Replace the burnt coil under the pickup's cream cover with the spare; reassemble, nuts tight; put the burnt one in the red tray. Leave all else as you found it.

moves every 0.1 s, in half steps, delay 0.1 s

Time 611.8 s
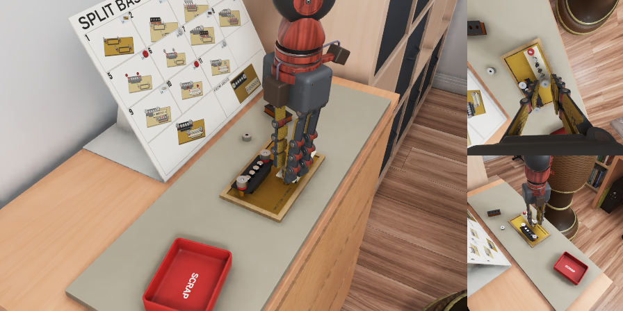C539 R522621401500600500542500409026e592473401

R502496501500620500500
R504496501500620500500
R504496501502620501500
R504496501502620501500
R502496501500620500500
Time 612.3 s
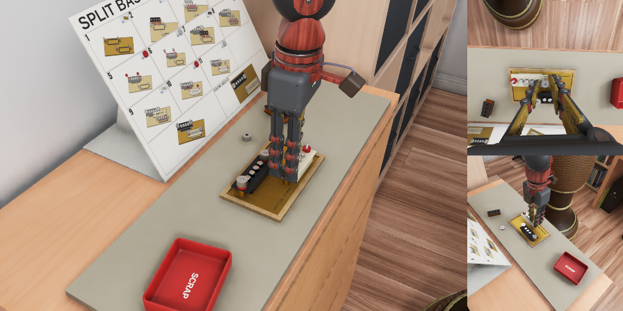C539 R522621401500600501446500416026e592473400

R501498502500620500500
R501498502500620500500
R502496501500620500500
R504494501500620500483
R504496501502620501500
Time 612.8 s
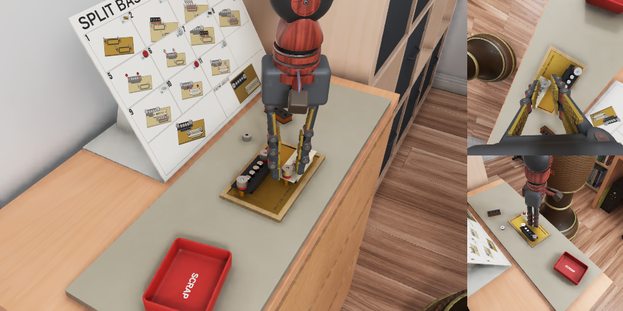C539 R522621401501600500403501523026e592474401

R502496501502610501500
R502498499499570502500
R502496501499518502500
R504496501500454500500
R502496501500406500500
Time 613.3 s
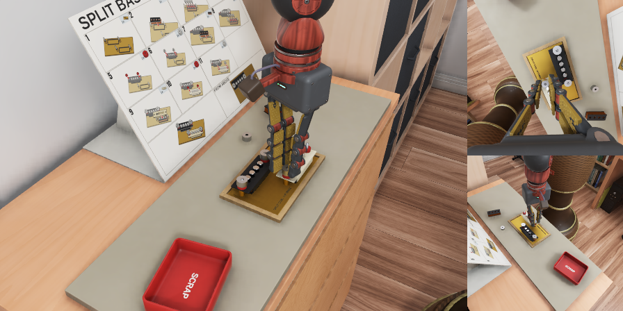C539 R522621401500600500435500576016e592474401

R502496501500384500500
R502496501500380500500
R502496501498380499500
R502496501498380499500
R502496501498380499500
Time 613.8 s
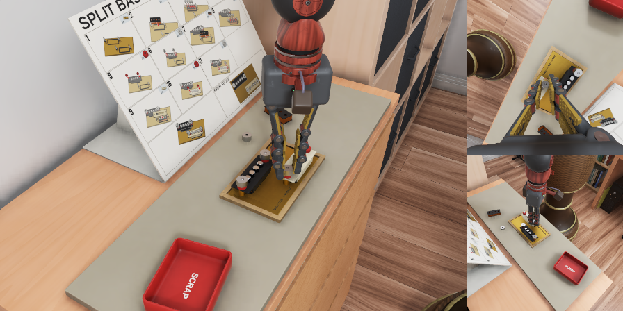C539 R522621401500600501401500486015e592474400

R502496501500380500500
R502496501498380499500
R502496501498380499500
R502496501498380499500
R502496501499380502500
